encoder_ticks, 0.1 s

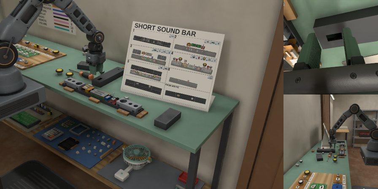R joints 14 36 104 -1 40 -104, 501 -108 74, -1 0 -100, 100 2 -1, 39. Torso joints 483. Base. Camera -519 -1153 695, 72 52 -46, 60 -80 4
2203,2459,3234,2042,2505,861,39,483,0,0,2048

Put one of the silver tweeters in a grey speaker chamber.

2163,2526,3120,2045,2550,898,39,483,0,0,2048
